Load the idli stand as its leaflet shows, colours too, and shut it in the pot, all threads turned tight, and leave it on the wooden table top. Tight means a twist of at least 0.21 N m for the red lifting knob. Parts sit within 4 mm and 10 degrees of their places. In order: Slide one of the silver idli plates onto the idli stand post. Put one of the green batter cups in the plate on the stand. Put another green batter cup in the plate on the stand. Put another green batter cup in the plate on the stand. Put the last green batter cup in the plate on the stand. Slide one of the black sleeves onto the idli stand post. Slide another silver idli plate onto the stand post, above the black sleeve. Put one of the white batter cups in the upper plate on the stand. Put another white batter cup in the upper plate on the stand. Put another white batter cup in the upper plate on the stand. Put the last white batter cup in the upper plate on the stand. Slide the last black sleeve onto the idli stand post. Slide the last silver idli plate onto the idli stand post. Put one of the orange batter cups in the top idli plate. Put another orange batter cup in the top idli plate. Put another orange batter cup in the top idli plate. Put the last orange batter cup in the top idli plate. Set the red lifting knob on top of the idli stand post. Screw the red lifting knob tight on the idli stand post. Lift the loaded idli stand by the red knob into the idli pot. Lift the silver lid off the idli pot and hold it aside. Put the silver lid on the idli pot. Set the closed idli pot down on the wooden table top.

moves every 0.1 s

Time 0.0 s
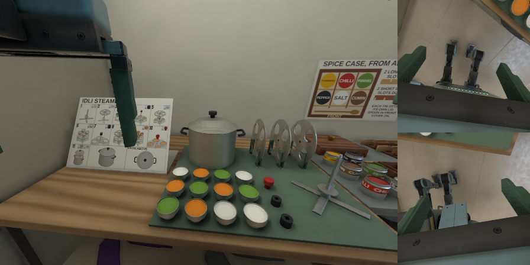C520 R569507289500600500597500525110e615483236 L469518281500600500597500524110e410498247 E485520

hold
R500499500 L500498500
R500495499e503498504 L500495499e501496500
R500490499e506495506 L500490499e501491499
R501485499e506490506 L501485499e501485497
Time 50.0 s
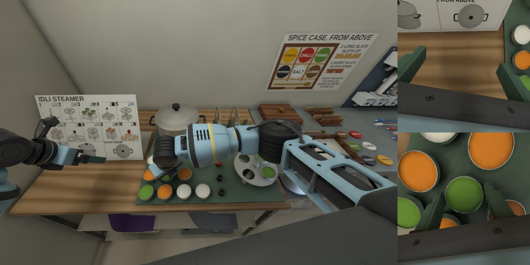C545 R468636323484597519575500566055e554570312 L406606323512587549597500475110e376592231 E488545

R500501500500500500460
R500501500500500500490
R500501500500500500490
R500501500500500500490
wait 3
R500494500
R501486500
R503473501500501500500
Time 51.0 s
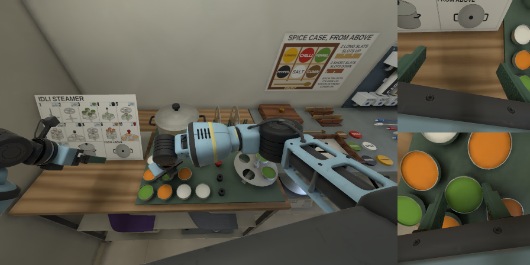C545 R469634323484597519575500566054e554569312 L406606323512587549597500475110e376592231 E488545

R509466500500503500500e509480506
R526474498499507500500e523483506
R543487498499511500500
R553496498500514500500
R554499498500515500500
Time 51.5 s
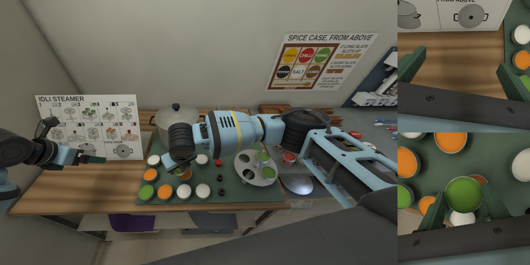C545 R485623322486597521585500553054e570563314 L406606323512587549597500475110e376592231 E488545

R554500497500515499500e546498495
R554500497500514499500e547496492
R555500497500514499500e548497488
R555500498499515500500e547497485
R555500498499515500500
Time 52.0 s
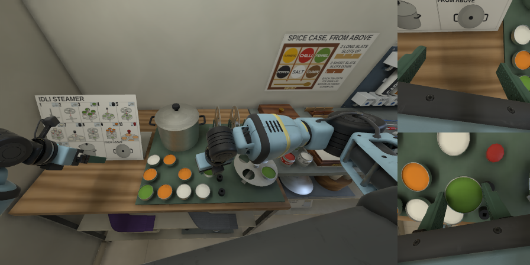C545 R511623321492597524595500531054e596562309 L406606324512586549597500475110e376592231 E488545

R554500499500514499500
R553500501500513499500
R554502503500512500500
R551504505500510500500e540491471
R544506504500507500500
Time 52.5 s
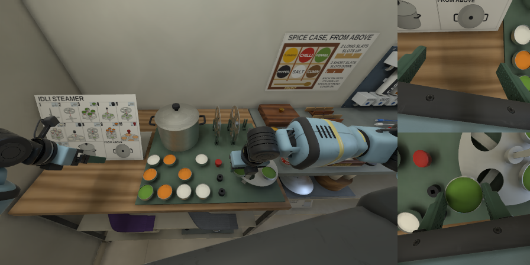C545 R543623321498597524600500505054e620559294 L406605323512586549597500475110e376592231 E488545

R531506503500504499500
R519505501
R509503500
hold
R500500500
